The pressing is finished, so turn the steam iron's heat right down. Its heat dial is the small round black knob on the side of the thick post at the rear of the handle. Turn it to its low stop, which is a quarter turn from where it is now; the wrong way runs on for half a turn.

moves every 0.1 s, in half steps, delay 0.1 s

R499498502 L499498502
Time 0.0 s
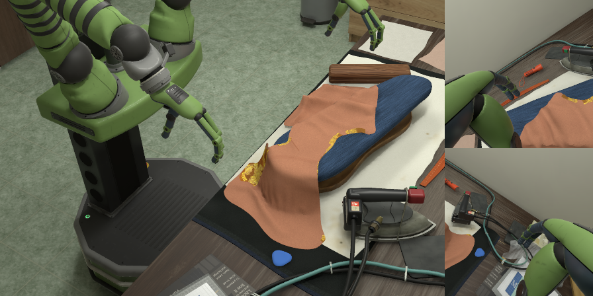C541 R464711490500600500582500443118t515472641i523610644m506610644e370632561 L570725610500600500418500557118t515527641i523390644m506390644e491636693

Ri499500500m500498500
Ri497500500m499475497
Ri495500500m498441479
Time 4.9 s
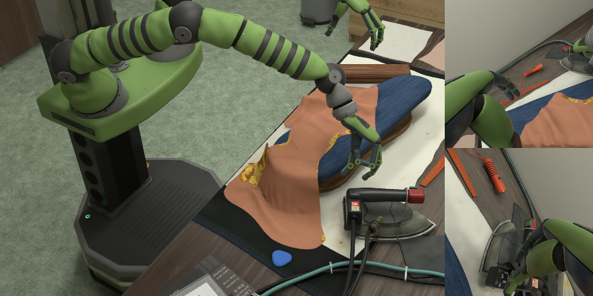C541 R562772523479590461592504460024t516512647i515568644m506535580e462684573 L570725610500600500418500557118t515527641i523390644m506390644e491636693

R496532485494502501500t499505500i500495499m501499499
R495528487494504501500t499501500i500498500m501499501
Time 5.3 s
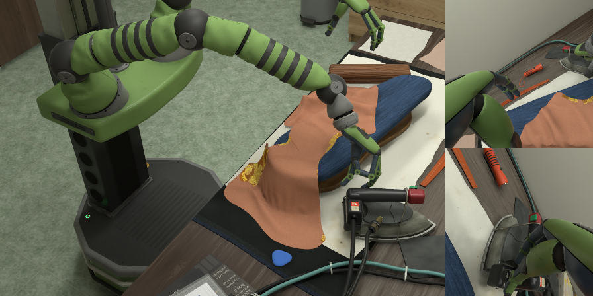C541 R562779520477588459591504458022t516513647i515565643m507535580e465689573 L570725610500600500418500557118t515527641i523390644m506390644e491636693

R492518490t499502500i500499500m500499500
R493514493t499508500i500493500m500499501
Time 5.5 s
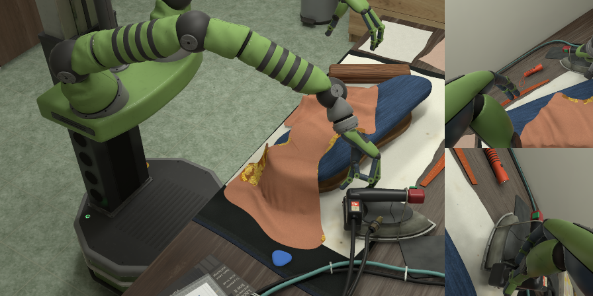C541 R561781519477588458591504458021t516513647i515564643m506535580e465690573 L570725610500600500418500557118t515527641i523390644m506390644e491636693

R493512493t499510499i500489500
Rt498511499i500489500
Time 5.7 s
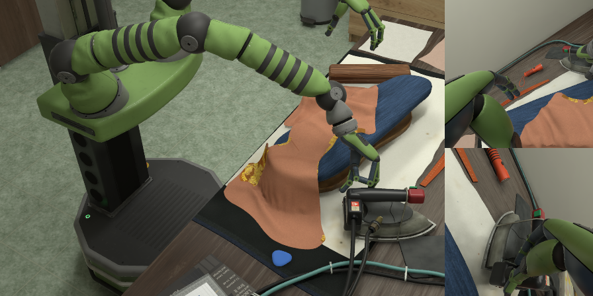C541 R561782519477588458590504458015t517517647i515559644m506535580e466691573 L570725610500600500418500557118t515527641i523390644m506390644e491636693

Rt498512499i500495500
R496500499t498500500i500498499m500499500
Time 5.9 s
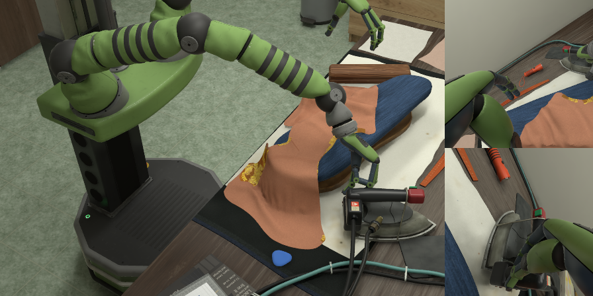C541 R561783518477588458591504458008t517522647i515557644m506535581e466692573 L570725610500600500418500557118t515527641i523390644m506390644e491636694

Rt499502500i501494497m500499498
Rm500499496
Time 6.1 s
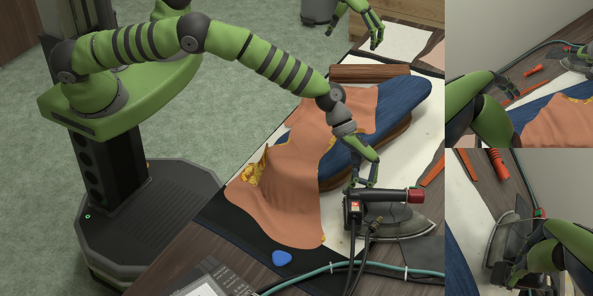C541 R561783518477588458591504458008t516523647i515557644m506535581e466691573 L570725610500600500418500557118t515527641i523390644m506390644e491636693

R496500499500498500500t499506500i501491497
R493500500500488500500i500492498m501500496
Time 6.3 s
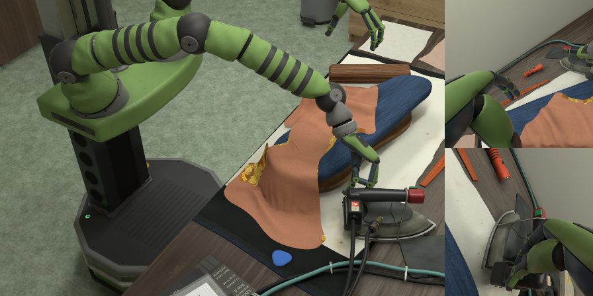C541 R561783518477588458591504458008t516522647i516556643m506535579e466692573 L570725610500600500418500557118t515527641i523390644m506390644e491636693

R492500502500474500500m501499496
R490500500500464500500
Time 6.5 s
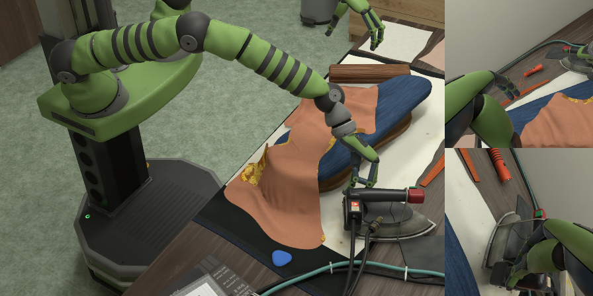C541 R561783518479588457592504462007t517523647i515556644m506535578e465691573 L570725610500600500418500557118t515527641i523390644m506390644e491636693

R490500500500458500500
R489500502500456500500
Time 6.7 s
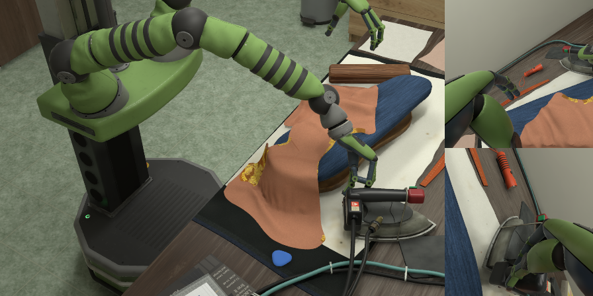C541 R561783518484588454596504474007t517523647i515556644m507534577e463687572 L570725610500600500418500557118t515527641i523390644m506390644e491636693

R490500500500456500500
R488500499502458501500
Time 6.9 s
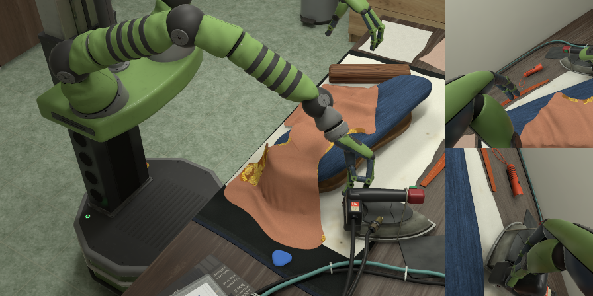C541 R561783519491587452599504488007t517523647i515556644m507534577e461684569 L570725610500600500418500557118t515527641i523390644m506390644e491636693

R488500499502458501500
R489502498502458501500
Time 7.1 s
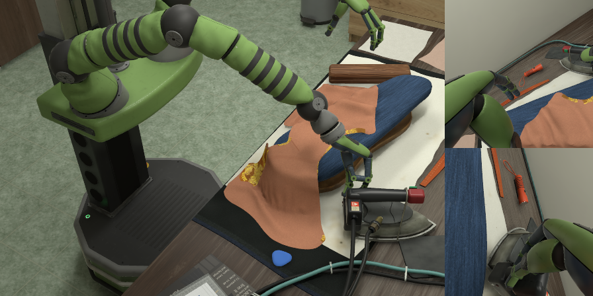C541 R560783519499587452600504505007t517523647i515556644m507534577e457681562 L570725610500600500418500557118t515527641i523390644m506390644e491636693

R489500498500460500500t499504500i501494498m500500498
R491500499501470498500t499501500i500498499m500500499
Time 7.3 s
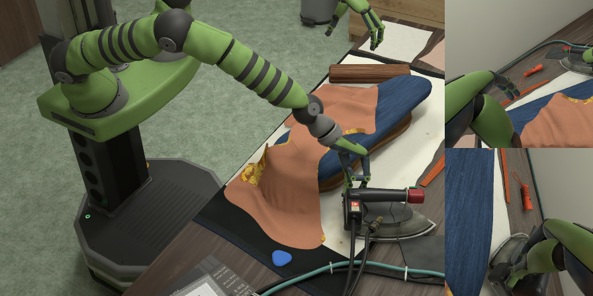C541 R560783519503587452599505515007t517523647i515556644m507534577e455681559 L570725610500600500418500557118t515527641i523390644m506390644e491636693

R492500497501480498500t500499500i500501500m500500499 L497498501
Rt500498500i500501500m500499500
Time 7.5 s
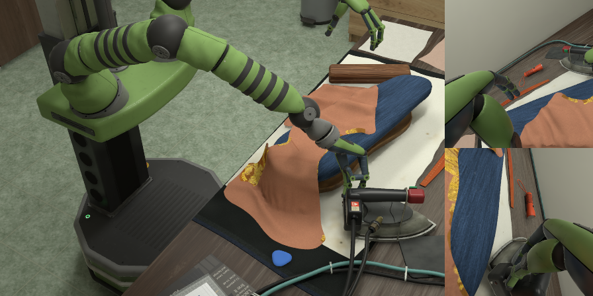C541 R560783519508587452597504524008t517523647i515556644m506534577e452681553 L570725610500600500418500557118t515527641i523390644m506390644e491636693

R496500499500498500500t500498500i500502500
R499502502502514501500t499497500i500502500
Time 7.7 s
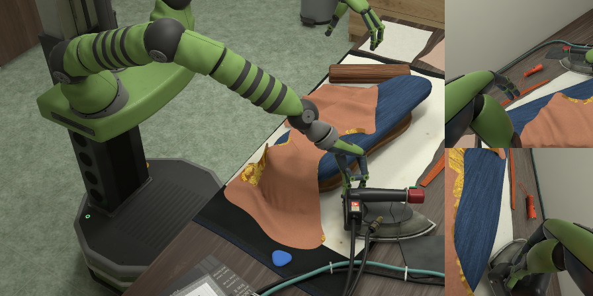C541 R560783518510588453596504527009t517521647i515558644m506534578e450682550 L570725610500600500418500557118t515527641i523390644m506390644e491636693

R501502503502528501500t499494500i500507500
R503498502500538500500t498495500i500508500m500500501
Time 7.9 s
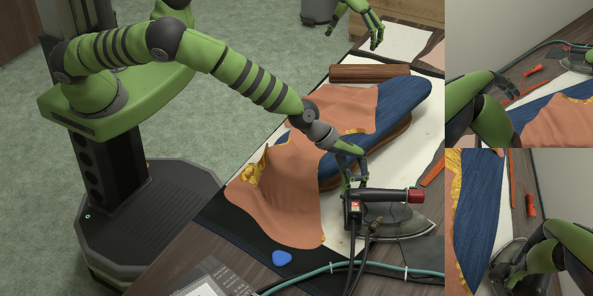C541 R560784519505588453598504519013t517519647i515561644m506533578e453681554 L570725610500600500418500557118t515527641i523390644m506390644e491636694

R504494501498542499500t498497500m500500502e540506570
R506494502498544499500i500502500
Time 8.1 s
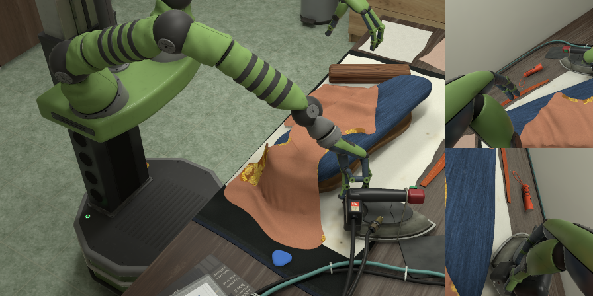C541 R560784519501588452599504509018t517516647i515566644m506533579e455681558 L570725610500600500418500557118t515527641i523390644m506390644e491636693

R506496499498546499500t498500500m500500502
R506496499498544499500
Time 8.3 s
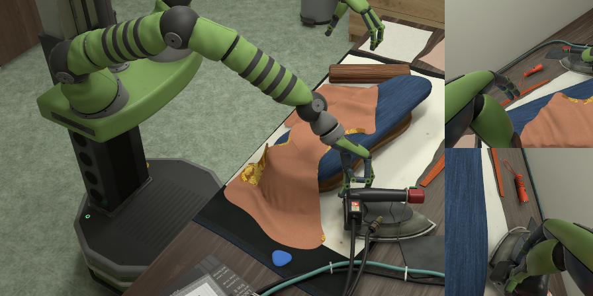C541 R560783518492588453599504490019t517516647i515567644m506533580e460683567 L570725610500600500418500557118t515527641i523390644m506390644e491636694

R504498498500544500500t498502500i500496500
R504498498500544500500t499508500i501491500
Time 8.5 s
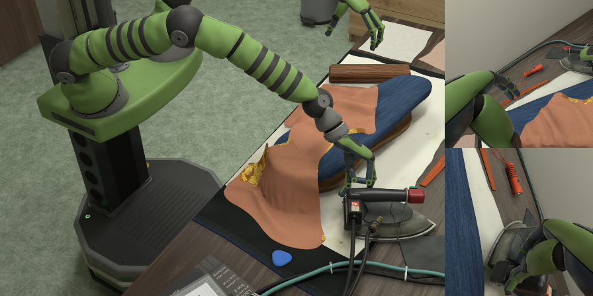C541 R560783518485588455597504476018t516516647i515566644m506533580e462686570 L570725610500600500418500557118t515527641i523390644m506390644e491636694

R502498497499542502500t499511500i501487500
R501498498497528501500t499511499i501494499
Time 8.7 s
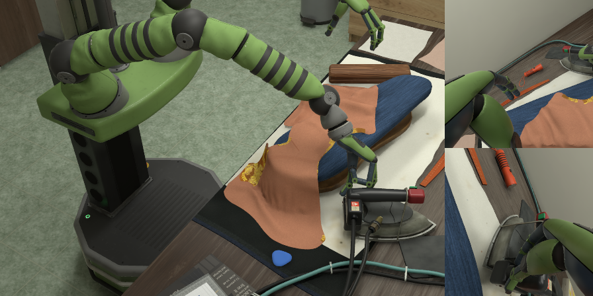C541 R561783518480588457594504466012t516520647i515561644m506533580e463688571 L570725610500600500418500557118t515527641i523390644m506390644e491636694

Rt499499500
Rt499505500i500492496m501500499
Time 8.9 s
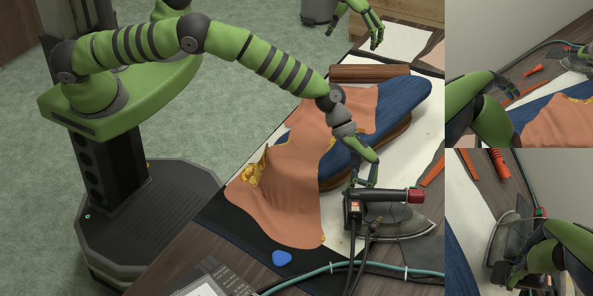C541 R561783518476588458590504458009t516523647i515559645m506534580e465691573 L570725610500600500418500557118t515527641i523390644m506390644e491636694

Rt500511500i501485494m501500496
Rt500517500i501482493
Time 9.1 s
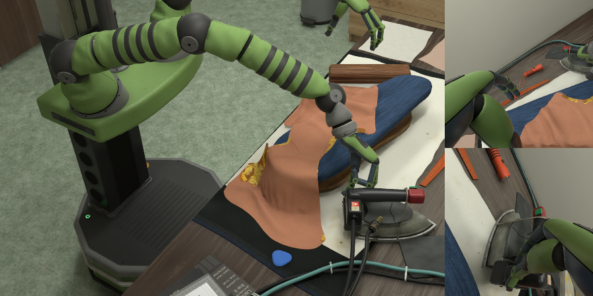C541 R561783518476588458590504457009t516522647i515558644m506534580e466692573 L570725610500600500418500557118t515527641i523390644m506390644e491636694

R497498501500498500500i502484494m500500496
R494500501500486500500t499515500i501486496m500500496
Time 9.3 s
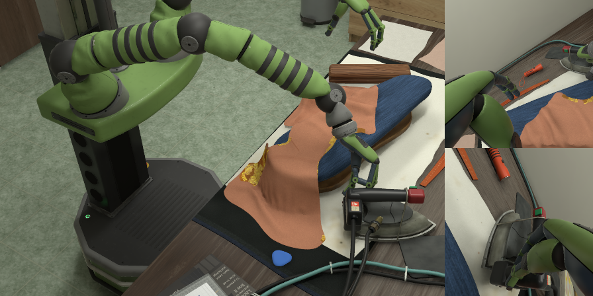C541 R561783518476588458590504458007t516523647i515556643m506534578e466692573 L570725610500600500418500557118t515527641i523390644m506390644e491636694

R494500501500474500500t499509500i501492498
R492500502500464500500t499505500i501495499m501500496
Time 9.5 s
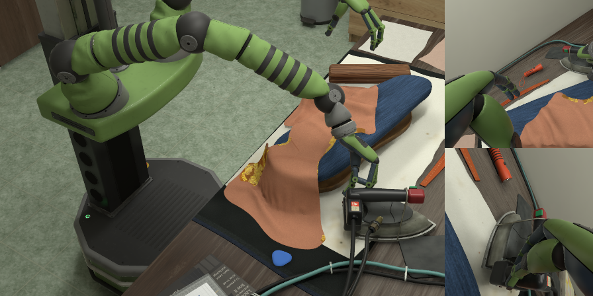C541 R561783518479587457592504462007t516523647i515556643m506534577e465691573 L570725610500600500418500557118t515527641i523390644m506390644e491636694

R490500500500458500500
R489500502502456501500
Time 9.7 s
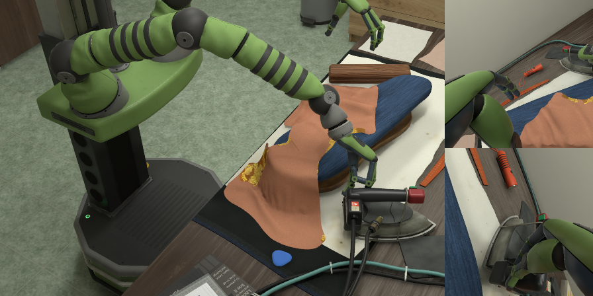C541 R561783518484587454596504474008t516523647i515557644m506534577e464688572 L570725610500600500418500557118t515527641i523390644m506390644e491636694

R490500500503456499500
R490500500503458499500
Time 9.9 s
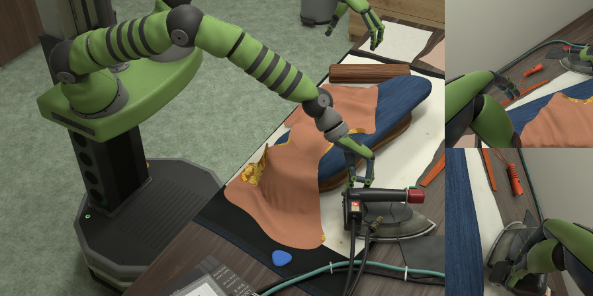C541 R560783518492587452600504492008t517523647i515557644m507534576e460683567 L570725610500600500418500557118t515527641i523390644m506390644e491636694

R490502500500458500500m500500498
R490502500500458500500t498505500
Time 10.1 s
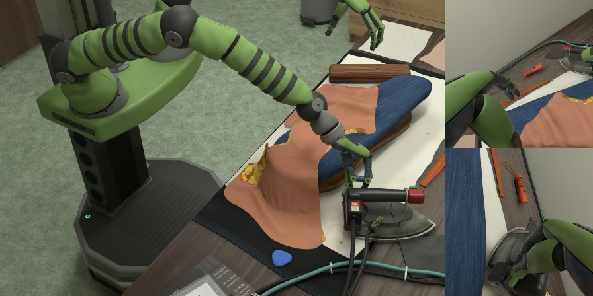C541 R560783518497588452600504502008t517523647i515557644m507534576e458682565 L570725610500600500418500557118t515527641i523390644m506390644e491636694

R490502500500460500500t498504500i500496498
R491500499502470501500t500501500i500498499m500500499
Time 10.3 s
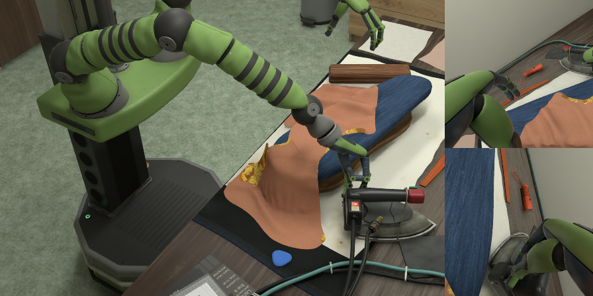C541 R560783518506587452598504519008t516523647i515557644m506534576e453681556 L570725610500600500418500557118t515527641i523390644m506390644e491636694

R494500498502480501500t501499500i500501500m501500500
R496500499
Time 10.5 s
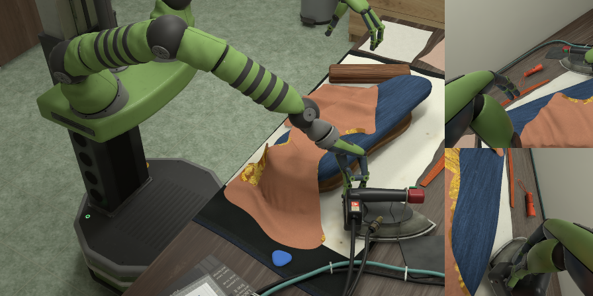C541 R560783518508587452597504525008t516523647i515558644m506534577e452681553 L570725610500600500418500557118t515527641i523390644m506390644e491636694

R497500501501500498500t500498500i500502500
R498500503500514500500t499497500i500502500m500500499
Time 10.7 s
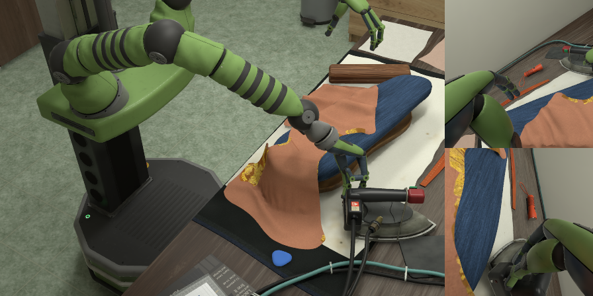C541 R560783518510588453596504527009t518522647i515559644m507534577e450682550 L570725610500600500418500557118t515527641i523390644m506390644e491636694

R501500503500526500500t498493500i500506500m499500500
R505498503500536500500i500506500m500500502
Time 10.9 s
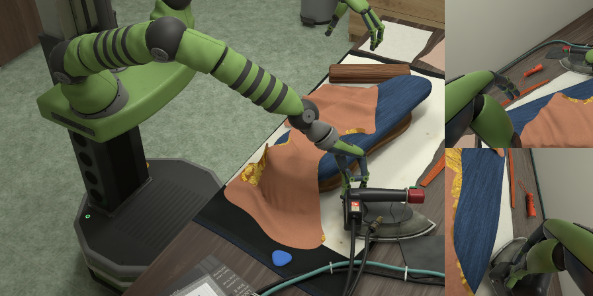C541 R560783519507588452597504522012t518521647i515561644m507534577e451681552 L570725610500600500418500557118t515527641i523390644m506390644e491636694

R504496501500540500500t497496500
R506494502500542500500t498499500i500501500m501500502e534514557
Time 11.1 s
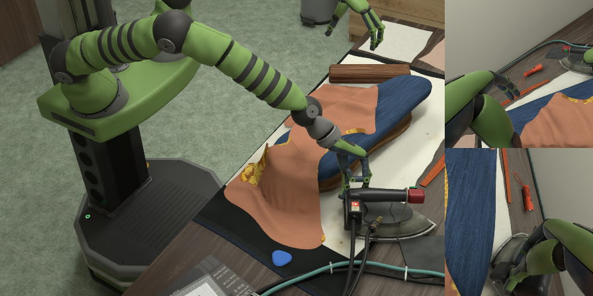C541 R560784519501588452599504510018t517516647i515565644m506534578e455681558 L570725610500600500418500557118t515527641i523390644m506390644e491636694

R504496501498542499500m500500502
R506496499498542499500
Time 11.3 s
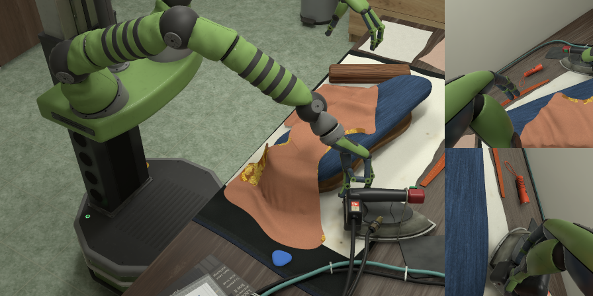C541 R560783518493588453600504493018t517516647i515566644m506534579e459683566 L570725610500600500418500557118t515527641i523390644m506390644e491636693

R504498498498542499500t498502500i500497500m500500502
R503498495500542500500t498508500i500492500
